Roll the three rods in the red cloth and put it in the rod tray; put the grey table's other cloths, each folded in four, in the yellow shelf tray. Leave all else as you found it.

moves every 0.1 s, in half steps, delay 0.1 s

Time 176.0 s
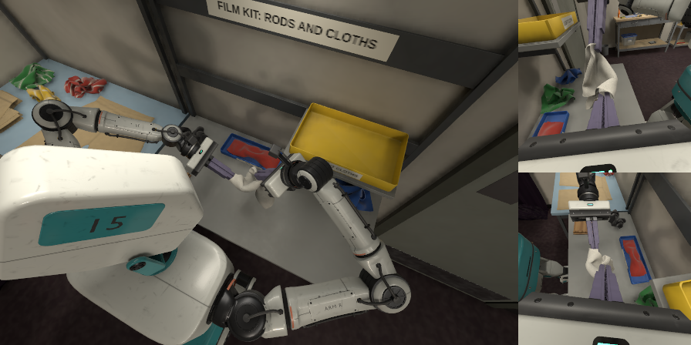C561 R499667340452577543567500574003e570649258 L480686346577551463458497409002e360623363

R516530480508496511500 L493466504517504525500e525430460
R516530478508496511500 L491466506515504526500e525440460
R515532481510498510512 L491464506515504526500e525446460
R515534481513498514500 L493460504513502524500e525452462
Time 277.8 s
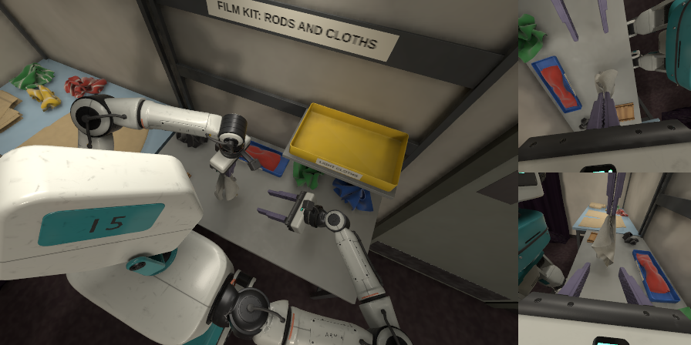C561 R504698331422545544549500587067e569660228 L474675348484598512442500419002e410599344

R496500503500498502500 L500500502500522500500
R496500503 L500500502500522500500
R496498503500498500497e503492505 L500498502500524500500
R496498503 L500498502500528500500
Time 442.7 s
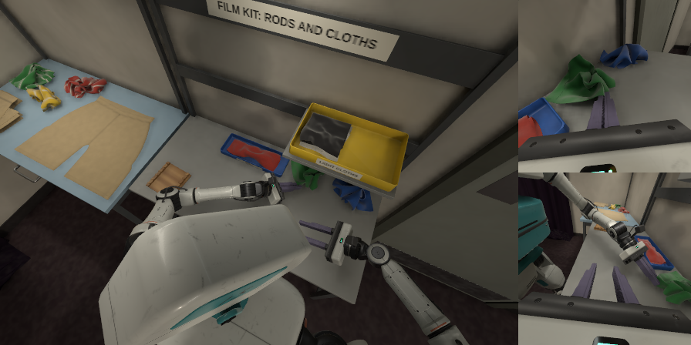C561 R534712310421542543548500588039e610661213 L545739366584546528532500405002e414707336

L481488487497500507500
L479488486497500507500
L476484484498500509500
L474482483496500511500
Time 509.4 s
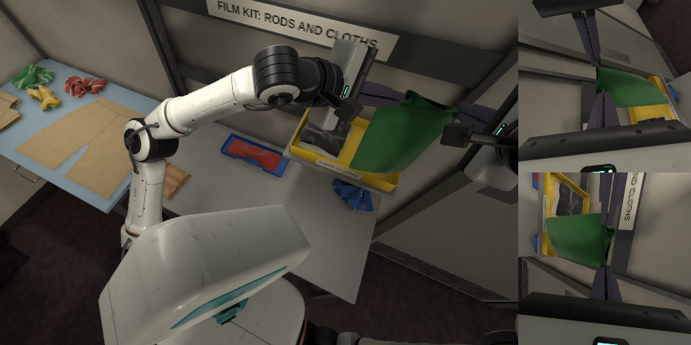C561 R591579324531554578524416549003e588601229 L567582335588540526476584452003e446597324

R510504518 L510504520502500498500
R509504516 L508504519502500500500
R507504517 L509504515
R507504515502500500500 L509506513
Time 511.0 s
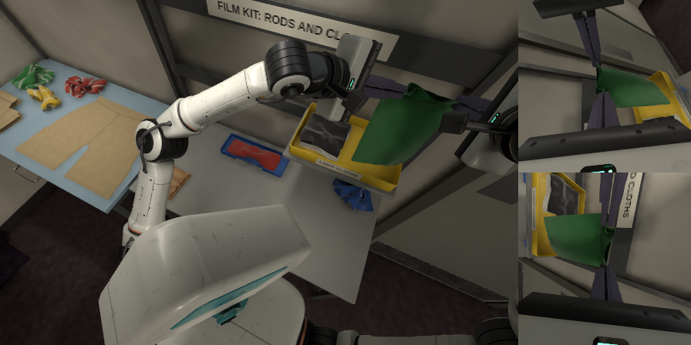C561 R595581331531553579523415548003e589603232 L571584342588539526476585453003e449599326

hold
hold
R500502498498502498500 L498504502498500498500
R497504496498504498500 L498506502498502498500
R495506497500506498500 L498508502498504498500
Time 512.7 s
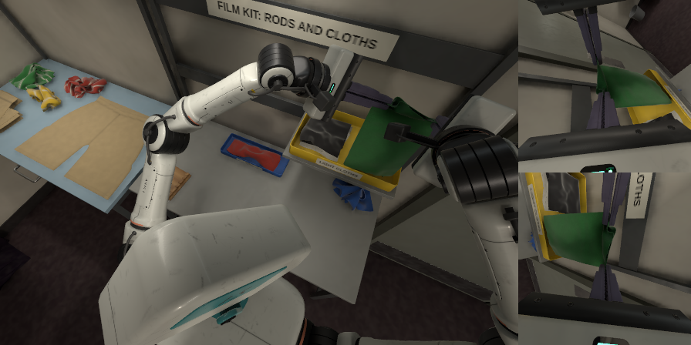C561 R591592329547553571533415542002e589602229 L570595345592539508467585459003e446609337

R507530517 L505530517
R511528522498498500500 L509528523498498500500
R516528527498494500500 L513528526498496502500
R516528531498494502500 L514530528498494502500
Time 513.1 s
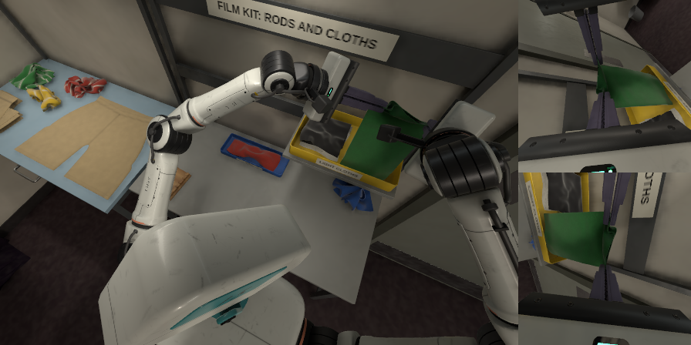C561 R593599333547554570533416543002e591604231 L572601350591540507467584458003e446613340

R517530533498494502500 L514530528498494502500
R515530534498494500500e510512508 L512528528498494500500
R517530533498494502500e507510507 L512530528498492500500
R516532531498494502500 L512532528498492502500
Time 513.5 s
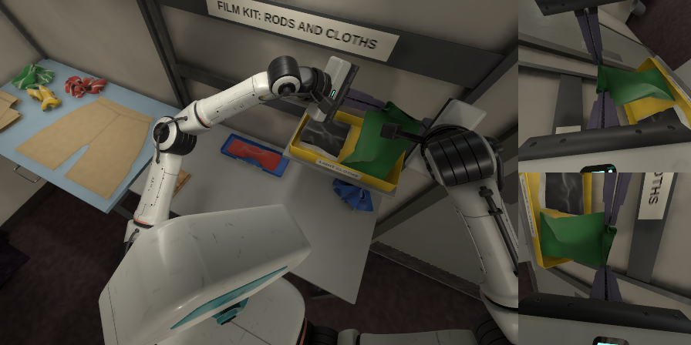C561 R597606340543556571532417546002e593607234 L575608356591541511468583455003e448616341

R514532532498492502500 L514530528496494503500
R516532531498492502500 L512530528496494503500
R516530531496494503500 L511530526496492503500
R514528532496494501500 L511530524496492503500
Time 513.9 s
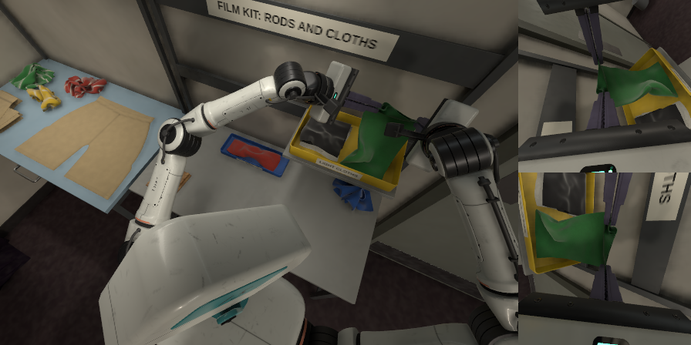C561 R600613347538558572532419549002e595611236 L577615362589543515469582451003e450618341

R512530530496494501500 L511530524498494502500
R511528526498494502500 L509528525498494500500
R511526524498494502500 L508526521496494501500
R511526522496496503500 L508524519496496503500
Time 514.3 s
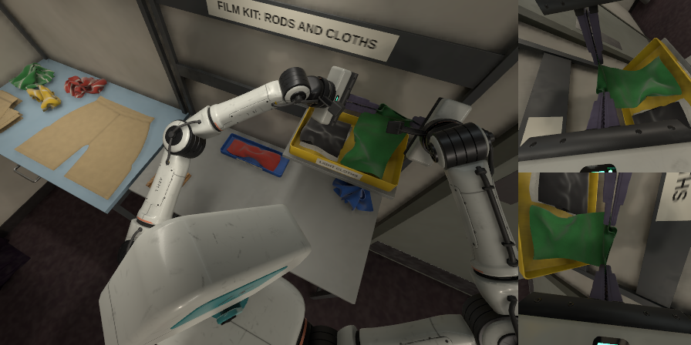C561 R603619353534560572531420552002e596613240 L580621367588544518470580448003e453621342

R510524520496498501500 L508524519496496503500
R510522518496498501500 L507524517496496503500
R507520517496496503500 L507520515496498503500
R507520513 L506518511496498501500
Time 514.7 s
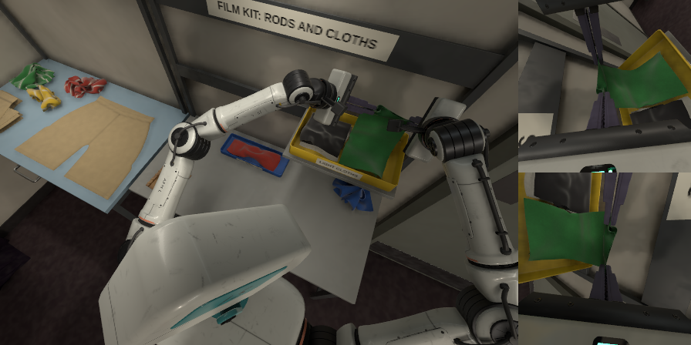C561 R605624358531563571530423556002e597615244 L581626371586547519470578445003e455623342

R506518511498498500500e499500504 L506516511496498501500
R506514511496498501500 L504514509
R504510509 L504512507498498502500
R504512507498500502500 L504512507496498503500
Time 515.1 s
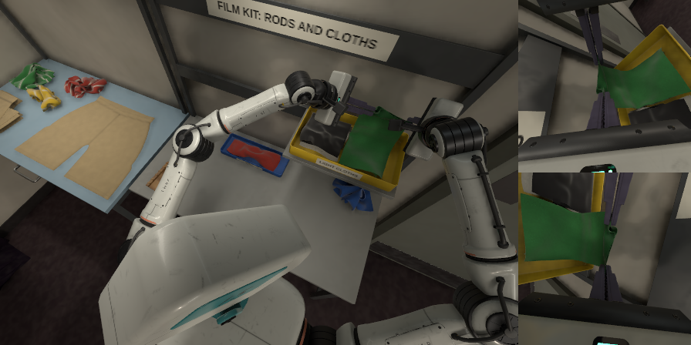C561 R607628361529565570530424558002e597616246 L583630373586548519470576443003e457625342

R503510505498500500500 L503510505
R503508505498500500500 L503508505
R501508506498500500500 L501506504498498500500
R503506504 L501506504
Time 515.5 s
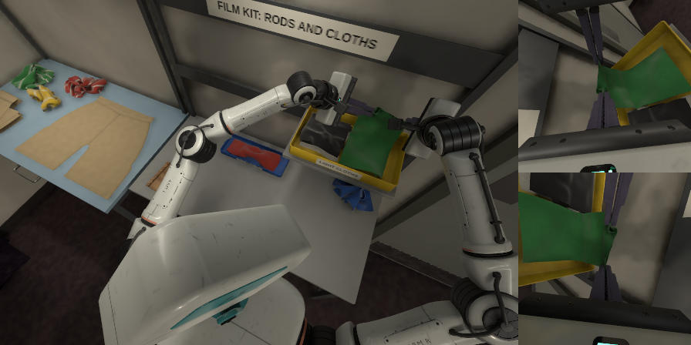C561 R607630362529566569531425559002e597617247 L583632375585549518469575441003e459626341

R503506504 L503504504
R502504502498500500500
hold
hold
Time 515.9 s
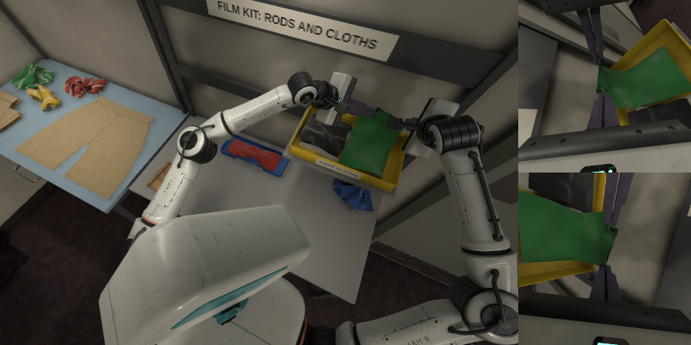C561 R608631363529567569531426560002e596617248 L584632375585549519470575441003e459626341

hold
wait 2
R498500498 L498502498500502502500
R497502496500498502500 L497502496
R497502495 L495502493502504502500
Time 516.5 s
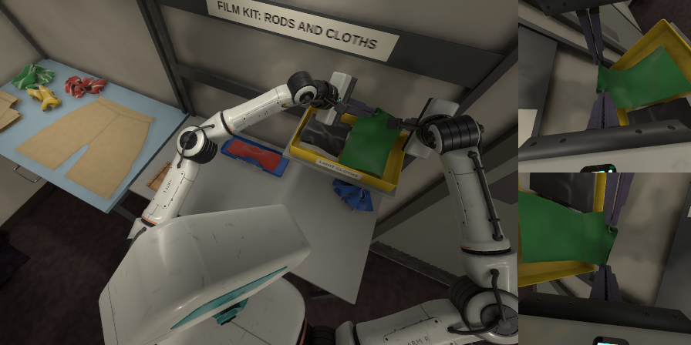C561 R607631362528567569531426560002e596617248 L583633375585550518469575441003e459626341

R497502495 L494502491502504502500
R495502493498500500500 L494502491503506504500
R494504491496498501500 L492502489505506503500
R492506489496498503500 L491502487505508503500
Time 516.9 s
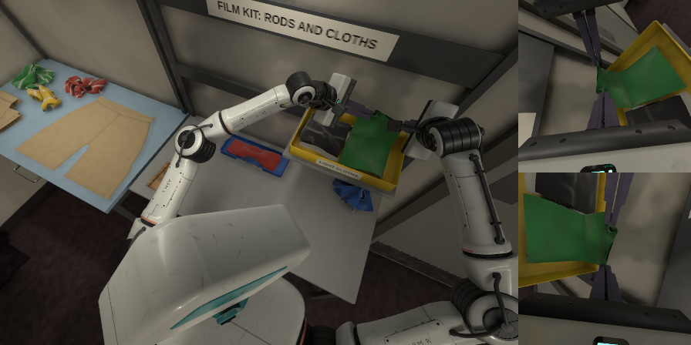C561 R606632361527568568531427560002e597617247 L582633373584551516465575444003e458626342

R489506488496498503500 L489504486505510505500
R489508484496498503500 L488506480507512507500
R490510482495500503500 L485508478509514506500
R488510480495500503500 L485508476509516506500
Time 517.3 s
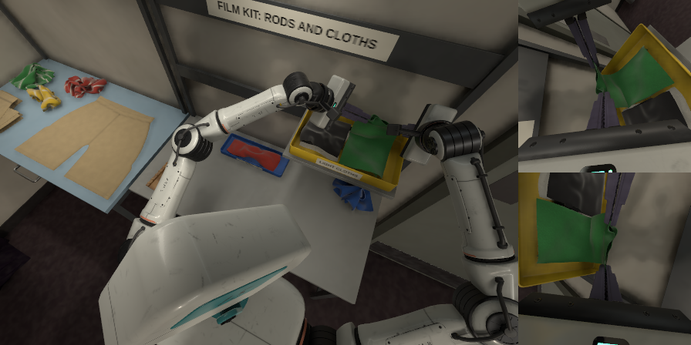C561 R604633358525570567531429563002e598618246 L580634369584553513458577451003e456626343

R485510478493500504500 L483512475510516508500
R485512476493500504500 L482514471512518510500
R485514474493500504500 L482514471512520510500e486494503
R484520473493500504500 L482520471512520510500e486496503
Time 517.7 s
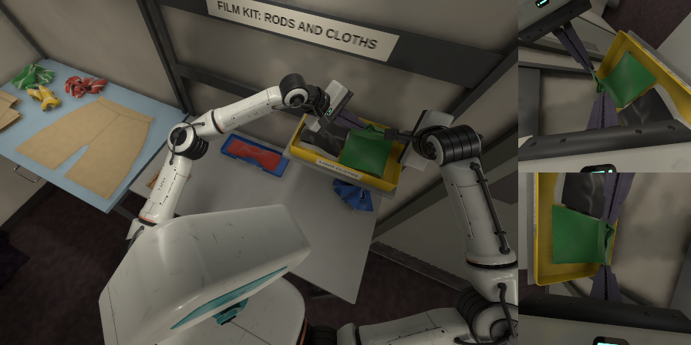C561 R601636353523574564533433566002e598618244 L576636364582557507448578464003e453626345

R487524474493500504500 L482522471512520510500e489502504
R487528476491500504500 L482524471512520510500e491506506
R485528476491500504500 L482526473512520510500
R487528478491500504500 L485528476512518510500
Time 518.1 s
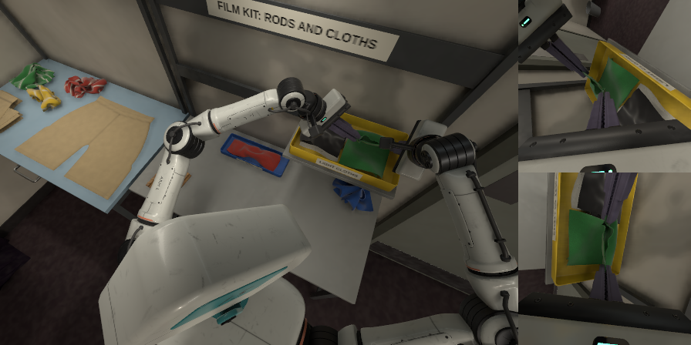C561 R598641347521578559535437570002e600619241 L572641357578562500439577480003e450626346

R490530480491500504500e502502491 L487526478512516508500
R491530484491500506500e501500494 L488526482510514508500
R491526485491500506500 L489526486507514507500
R493526487491500504500 L492522489507512505500
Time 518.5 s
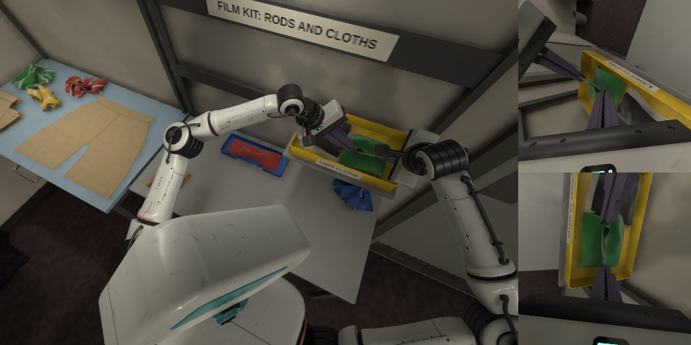C561 R596647343519582554537443574002e600620239 L569647353574567497433574494003e449628347

R494524491493500504500 L494520491507508505500
R496522493495500503500 L496520493505506505500
R499520494495500503500 L496518493503506504500
R499516496 L497514495502504502500
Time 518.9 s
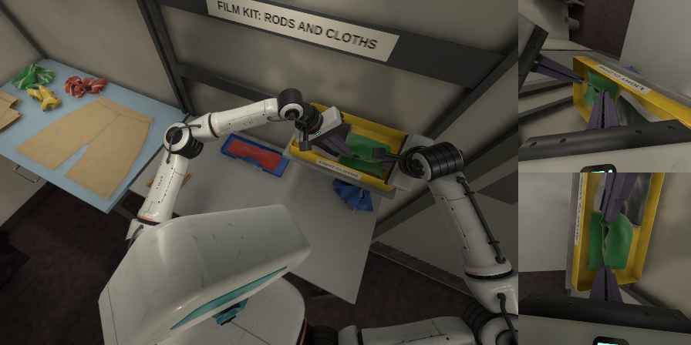C561 R595652341517585550538448576002e601621239 L568652351572570495430572501003e449629347

R498512498496500501500 L498510498502504502500
R498510498496500501500 L498508498502504502500
R500510500 L500508498
R500508500498500502500 L500508498502502502500
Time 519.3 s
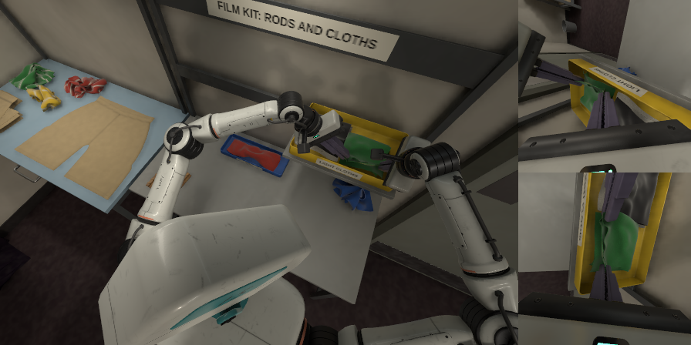C561 R594655341516587547539450578002e601621240 L567654350571570494430571505003e449630348

R500506500 L500506498
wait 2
R500500500
hold
R500500500500500500518 L500498500500500500511
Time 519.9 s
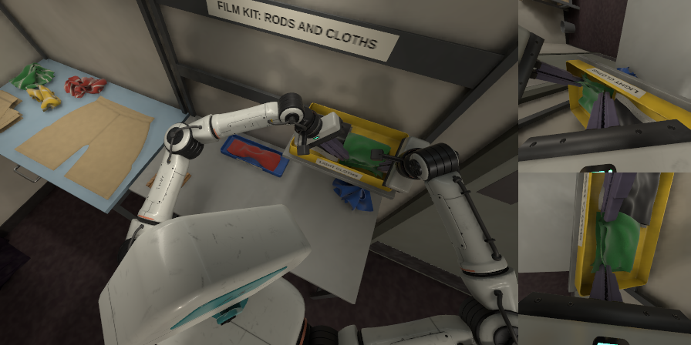C561 R594656341515587547539451578002e602622240 L567655350570571494429571506003e449630348

L500496502
R500500500498500500500 L500494502
R500500498494500501500 L500496500
R499500496490498502500 L498498500
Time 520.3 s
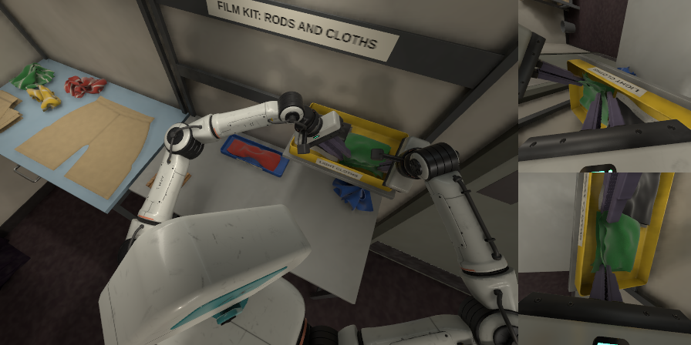C561 R594656341515588546539452578010e601622241 L567654350570571494429571506014e449630348

R497500495489498504500 L496498501
R497502495489500504500 L494498501
R499502494489502504500 L492498502
R498502492487500507500 L492498502
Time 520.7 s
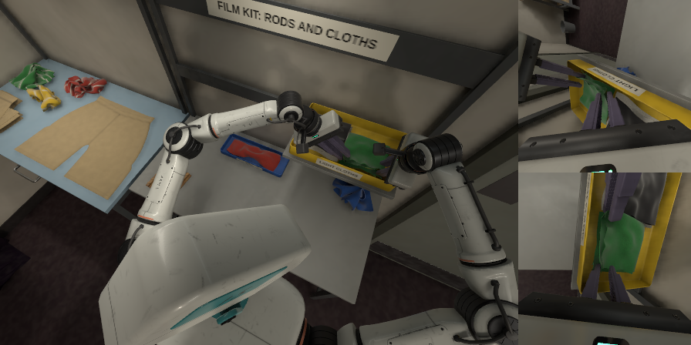C561 R594656340512591539540460582020e600621244 L566654350570571494429571506014e448630348

R496504493485500507500 L492498502
R496504493485500507500 L492498502
R496504493487500507500 L492496502
R496504493487500507500 L492496502
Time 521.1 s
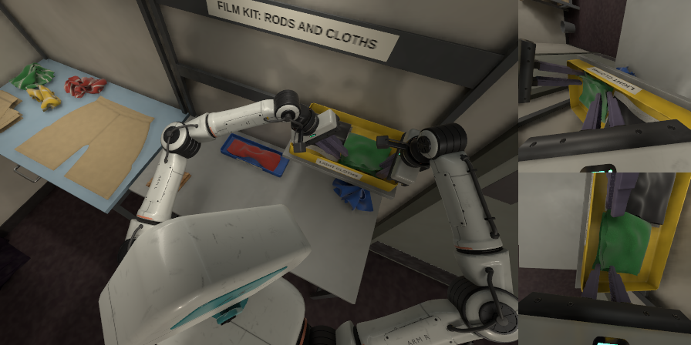C561 R593657338507596529542471586020e598620249 L565653351570571494429571506014e447630348

R498502492487500507500e487490517 L492496502
R496502493489500504500 L492496502
R496502493491500504500 L493496504
R498502492489500504500 L495494503
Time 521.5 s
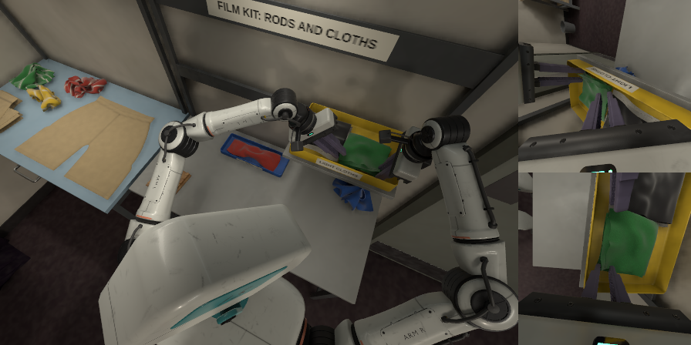C561 R592658336503598520543481588020e596618252 L563652351570571494429571506014e445630349

R499502494489500506500 L495494503
R498500498491500504500 L492492502
R500490500496500501500 L490484502
R500480500502502498500 L488476500500500500503
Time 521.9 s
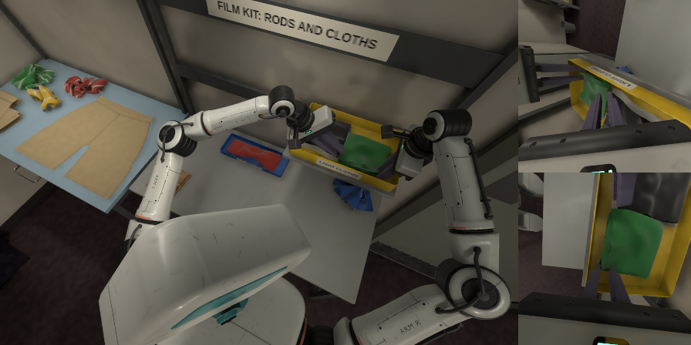C561 R592658335499599513543489589020e593618256 L561651352570571494429571506014e444629349

R500468500505500497500 L487472498
R500462500507500496500 L487468498
R500462500509500496500 L485468499
R500466498511500496503 L485470497
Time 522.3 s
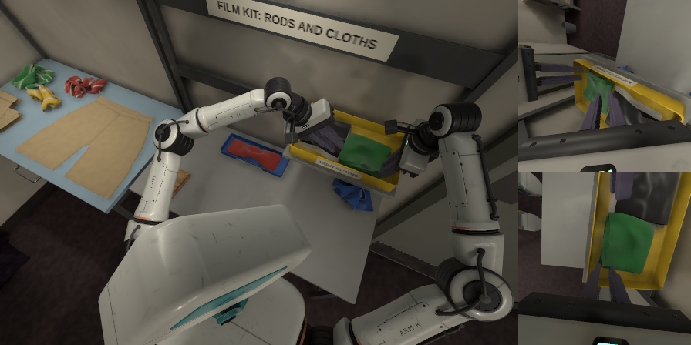C561 R592651335501599517544484589020e592616256 L559644352570571494429571506017e443627348

R497468496513500493500 L485470495
R497466496513500493500 L482470493500500500503
R495466495513500493500e501486473 L482472491
R495470493511500494500e501486473 L484476491
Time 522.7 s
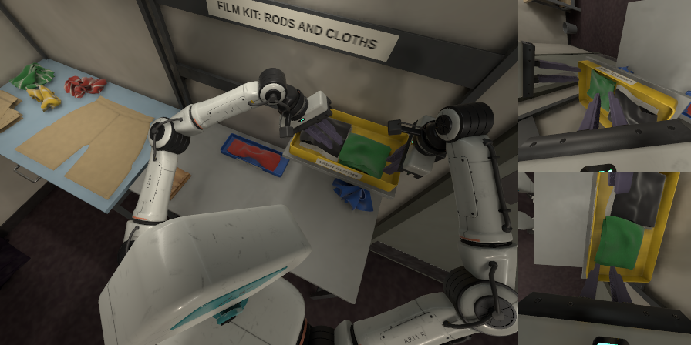C561 R592643335506596526543474587023e593614251 L555637351570571494429571505020e441624347

R497482495 L491484494
R500494498502500500500
hold
hold
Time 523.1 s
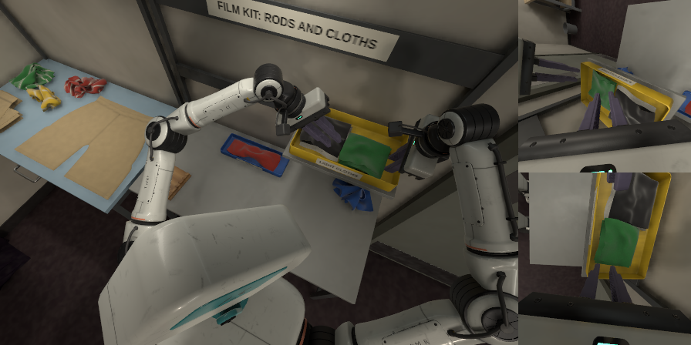C561 R591640334508595530542469585023e593612248 L553635350570571494429571506020e439622347

R497500495 L497500496496496499500
R496500489500500502500 L493500493492492500500
R495498485 L492500491488488500500
R494498481500500502503 L492500489486486501503
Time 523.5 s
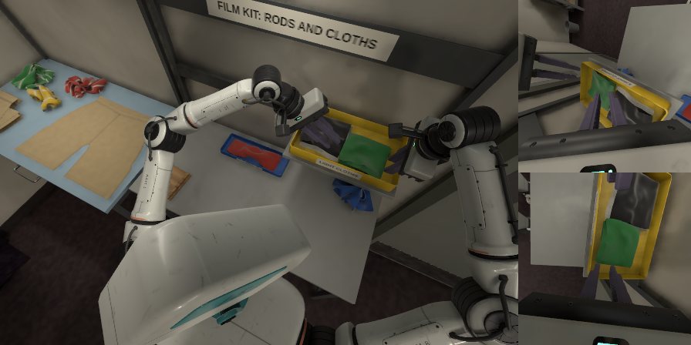C561 R590640332507595531542469585023e594612247 L552635349571570494429571500020e438622347

R493498477 L489500488484484501500
R493498475500500502504 L489500486482482500504
R492498471 L487500484477476498500
R492498469 L484500483474472501500
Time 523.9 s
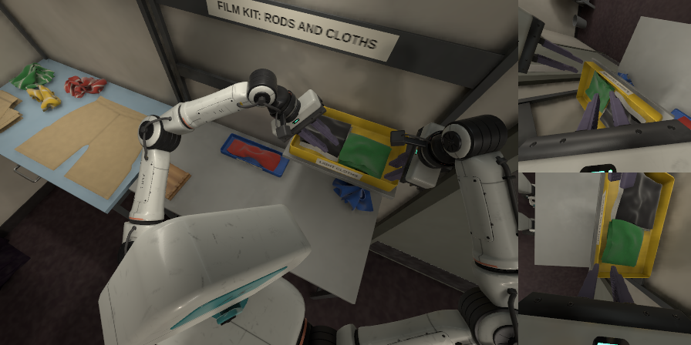C561 R589639327506595531543469585027e596613243 L550635346571570494431569481024e435621347

R491498465500498502500 L482500479467468500500e473486495
R490500461501498504503 L481502477463464499505
R490502461501500504500e511506463 L478502474459460500500
R492506461501500504500 L478502472455456501500
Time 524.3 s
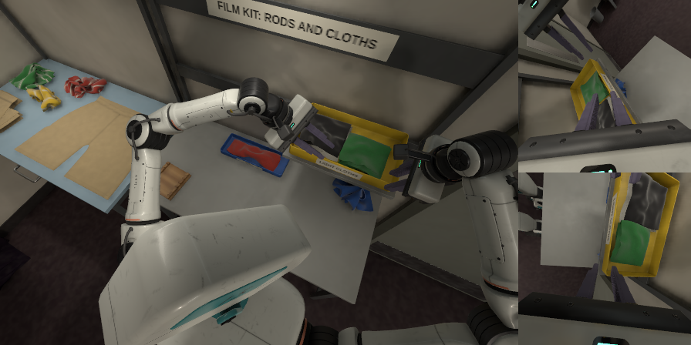C561 R587639319505595532542469585030e598615236 L546635341573568496440560447029e429619347

R492520459501498504500 L476504470460460502500
R494538458501498504503 L477512468470468504503
R494558460501498504500 L476536464485480505500
R495574462501498506500 L474562462497490507500
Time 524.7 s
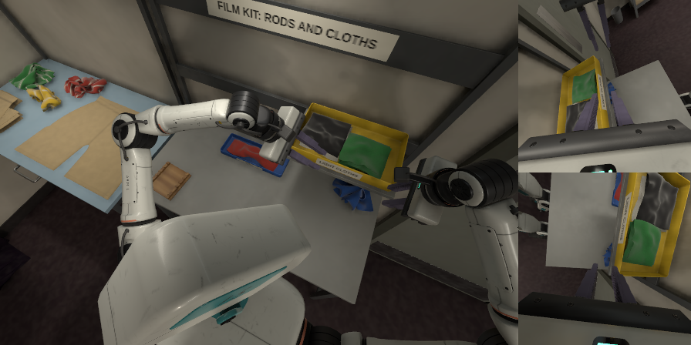C561 R585645310502594534542469585033e602619228 L541637334572569498458542419032e422616345

R498584468501498506500 L475588464502496508500
R503586475501498506503e517554452 L480602469504496507504e484508501
R507584484503498505500e511548455 L485608478505496507500e494506501
R510580490505498503500 L491604487507496507500e507508505
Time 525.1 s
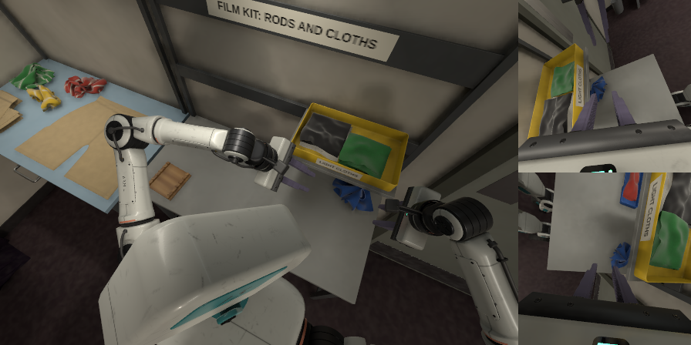C561 R585664304498594535542469585036e607632217 L536657327569572503460541418036e417617345

R513580493504500501500 L499600496509498506500e518506507
R513580495504500501500 L506598501513496504503
R513578493504498501500 L511594502515496501500
R511574494504498501503 L513590502515496501500
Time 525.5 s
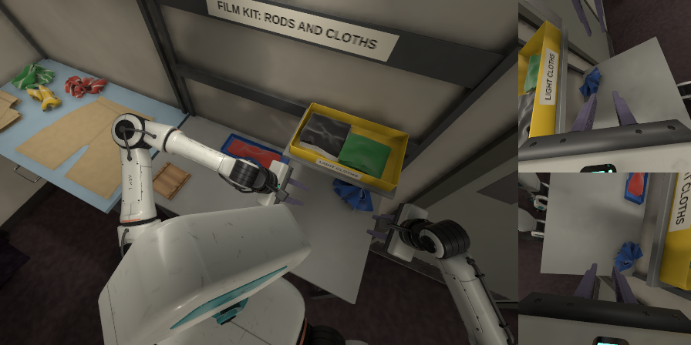C561 R588681303497592539542466584036e608642209 L536679326566574511461547421039e421618346

R509568496504498501500 L513584505515496501500
R509564496506500501500 L514576507515496501500
R510558500506500501500 L518566509513496502500e551526508
R511552506508498498500 L521558512512496500500e550526504
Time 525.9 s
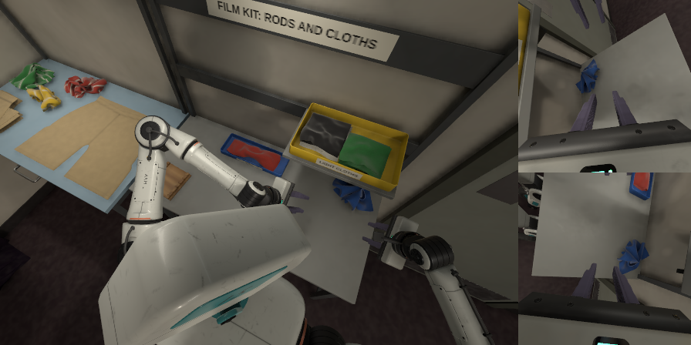C561 R590696302496591542542463583039e607650202 L539697327565573520463555425039e432624349

R513546512507500496500 L524550516512496500500
R511540514505500497500 L524544516512496500500
R511534514506500499500 L524538516510498498500
R511530514 L521534514508498498500
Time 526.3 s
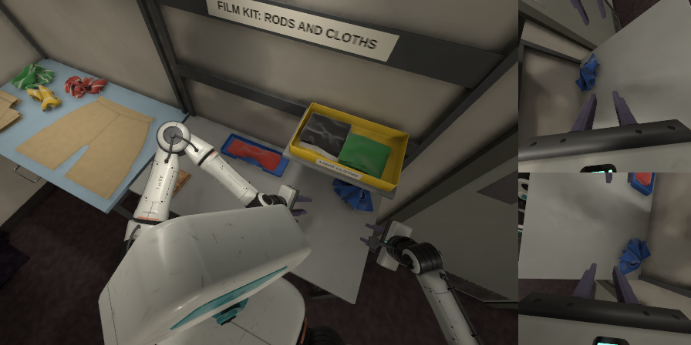C561 R593706304497589546540459582039e607653199 L545708330565570529465561429039e442630349

R511524512504500499500 L519528513508498498500
R508522511504500499500 L516522511506498499500
R508518509504500499500 L514518509504498499500
R505514507 L512516508504500499500
